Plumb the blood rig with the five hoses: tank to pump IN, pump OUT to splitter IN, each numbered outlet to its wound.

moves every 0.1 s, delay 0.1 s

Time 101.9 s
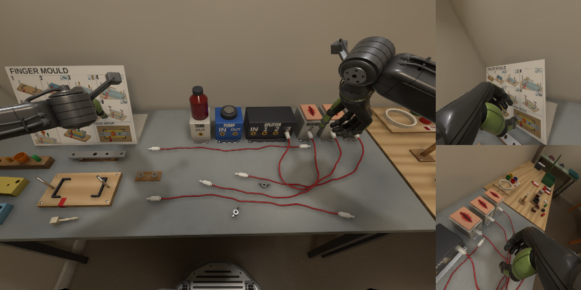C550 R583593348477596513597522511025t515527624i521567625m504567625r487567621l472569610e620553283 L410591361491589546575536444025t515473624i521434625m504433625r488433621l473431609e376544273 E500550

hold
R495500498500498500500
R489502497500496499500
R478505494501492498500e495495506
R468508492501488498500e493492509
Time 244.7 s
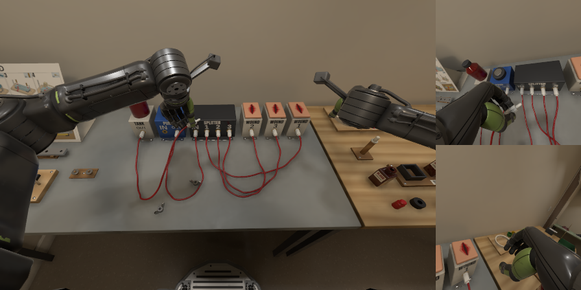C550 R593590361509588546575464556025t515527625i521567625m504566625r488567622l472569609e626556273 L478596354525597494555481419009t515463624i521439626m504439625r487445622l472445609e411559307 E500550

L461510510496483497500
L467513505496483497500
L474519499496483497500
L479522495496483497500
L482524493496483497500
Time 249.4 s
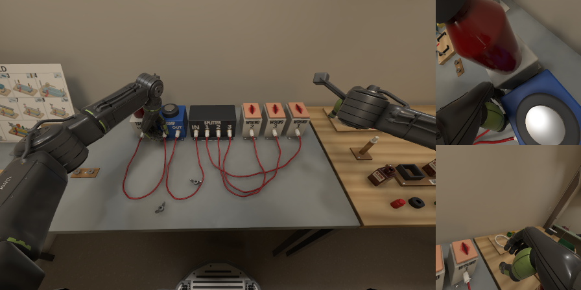C550 R593590362509588546575463555025t515527625i521567625m504566625r488567622l472569609e626556275 L447634379544590504590456507008t512461623i520439626m504438626r486443623l472446609e417574309 E500550

L502495513502500499500
hold
hold
L501496508504503499500
L501496504505506499500
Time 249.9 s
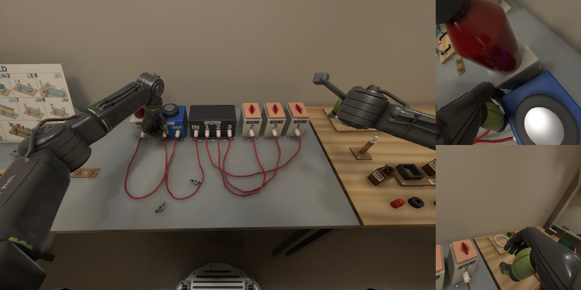C550 R593590362509588546575463555025t515527625i521567625m504566625r488567622l472569609e626556275 L447634379543590504590457508008t511461623i520439626m504437626r486444623l472446609e419574310 E500550

L500497500505507499500
L500497496504507500500
L501497497503504500500
L501497498
hold
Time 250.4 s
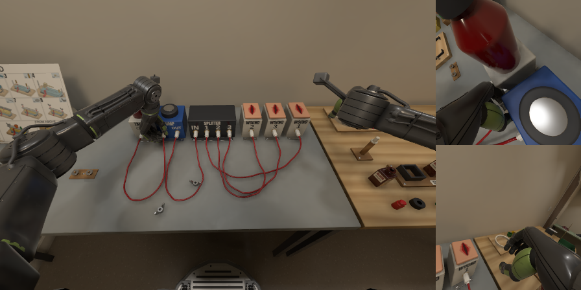C550 R593591361509589546575464556025t515527625i521567625m504566625r488567622l472569609e626556273 L446634376544590506590456497008t514461623i520438627m504439626r487446622l472446609e412575304 E500550

hold
Lt507459476i499529487
Lt504469485i500523491m500511495r501502498l500496500
L500497498t501492496i500508496m500502497r500493499l500492500
L500497498500501500500t500509500i499497498m500496499r500491499l500489500
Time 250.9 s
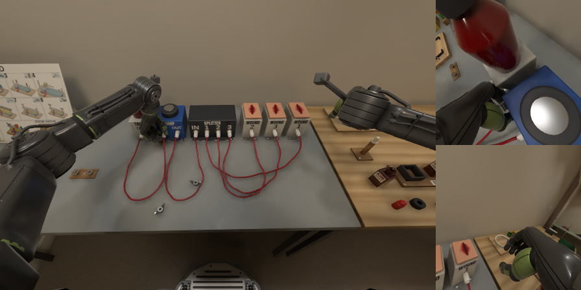C550 R593590361509588546575464556025t515527625i521567625m504566625r488567622l472569609e627556272 L446634376544590506590456497008t516462624i523438627m504439626r488446622l472445609e411575304 E500550

Lt499512500i497496498m500495499r500489500
Lt498513501i499496499m500496500r500491501l500492500
Lt499507501r500495501
L499499499t500502501
Lt500499500i500501500m500501500
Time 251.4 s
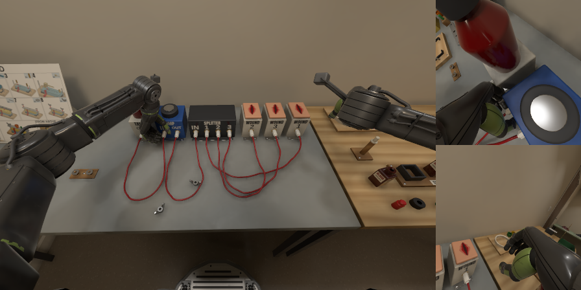C550 R593590361509588546575464555025t515527625i521567625m504566625r488567622l472569609e626556273 L447633376544590506590456496026t515474624i521433625m504433625r488433622l472432609e411575304 E500550

L499499499m500501500
L499498498t500499500
L497495497
L496490496
L494482491
L492475486501501501500e484488494
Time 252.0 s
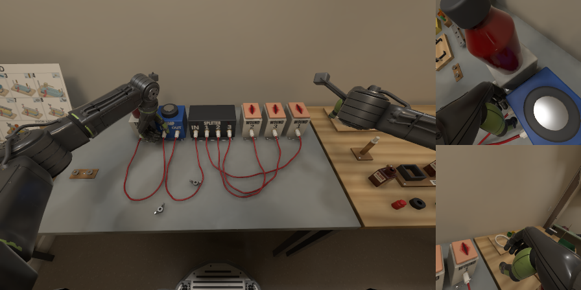C550 R593590361509588546575464556025t515527625i521567625m504566625r488567622l472569609e626556273 L445630375544590506590456496024t515473624i521433625m504434625r488433622l472432609e410574304 E500550

L491468480502503503500
L492464474503504505500
L493462470505505507500
L493461469506506509500
L493461468507507509500e480482487
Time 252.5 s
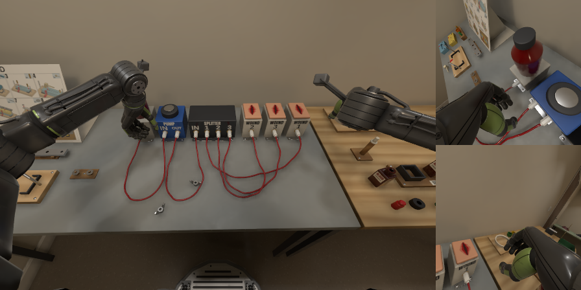C550 R593591361509588546575464556025t515527625i521567625m504566625r488567622l472569609e626556273 L441612363536593510593465487024t515473624i521434625m504434625r488433622l472432609e398568298 E500550

L493462468506508509500e479473486
L493467471505507508500e482468487
L494472476504505506500e487471489
L496480483502503504500e493478492
L497489490e497486496
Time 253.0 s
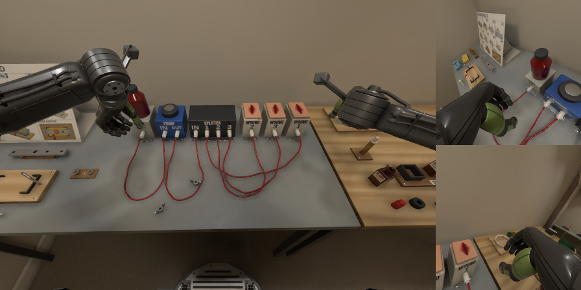C550 R593590361509588546575463555025t515527625i521567625m504566625r488567622l472569609e626556273 L437594349524596517595481473024t515473624i521434625m504434625r488433622l472432609e388554291 E500550

L499496495
L499497498500500500500
hold
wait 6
L500499498
hold
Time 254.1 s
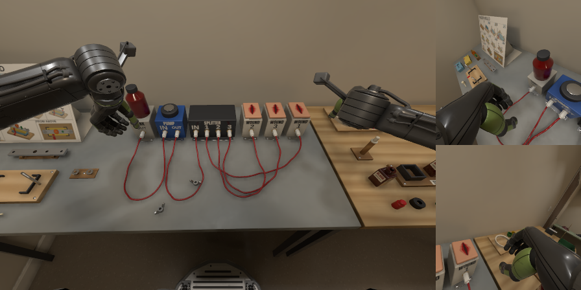C550 R593590361509588546575464556025t515527625i521567625m504566625r488567622l472569609e626556273 L437592347523596517595482473024t515473624i521434625m504434625r488433622l472432609e387550289 E500550

hold
hold
hold
hold
hold
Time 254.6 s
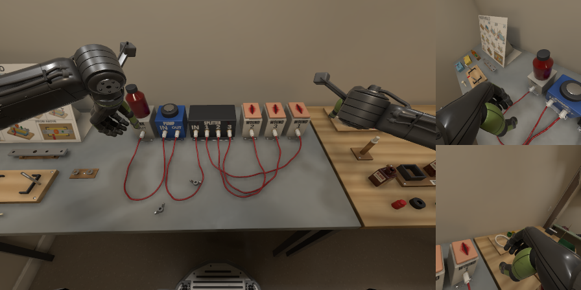C550 R593590361509588546575464555025t515527625i521567625m504566625r488567622l472569609e626556273 L437592347523596517595482473024t515473624i521434625m504434625r488433622l472432609e387550289 E500550

hold
hold
hold
hold
hold
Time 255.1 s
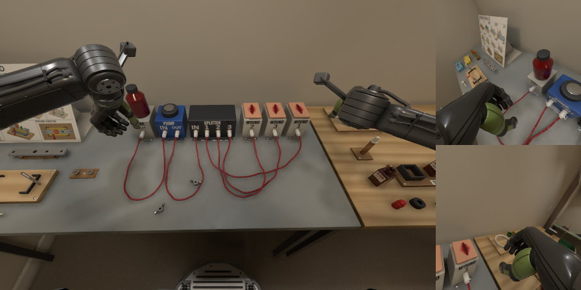C550 R593590361509588546575464555025t515527625i521567625m504566625r488567622l472569609e626556273 L437592347523596517595482473024t515473624i521434625m504434625r488433622l472432609e387550289 E500550

done
